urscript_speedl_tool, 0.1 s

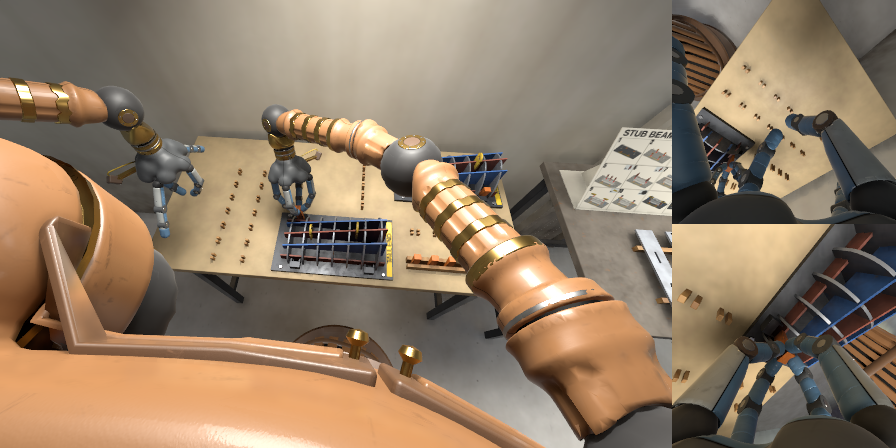R -124 770 476, 11 91 -40, -14 -38 -91, 11, tips 0 -11 177, 16 0 178, 0 20 178, -19 3 176. L -430 651 456, 0 100 0, -100 0 8, 13, tips 0 17 179, 146 0 158, 0 -16 178, -146 0 157. Base. Head 17 62. Camera 867, 0 88 47, 100 0 0

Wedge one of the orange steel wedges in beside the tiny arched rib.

speedl(in_tool([-0.003, -0.006, 0.019, 0.00, 0.00, 0.00]), a=5) # right
rq_move(255) # right
set_thumb([0.000, 0.000, 0.000]) # right
set_index([0.000, 0.000, 0.000]) # right
set_middle([0.000, 0.000, 0.000]) # right
set_ring([0.000, 0.000, 0.000]) # right
speedl(in_tool([0.000, 0.000, 0.000, 0.00, 0.00, 0.00]), a=5) # left
rq_move(238) # left
set_thumb([0.000, 0.000, 0.000]) # left
set_index([0.000, 0.000, 0.000]) # left
set_middle([0.000, 0.000, 0.000]) # left
set_ring([0.000, 0.000, 0.000]) # left
set_base([0.000, 0.000, 0.00])
set_head([0.00, 0.00])
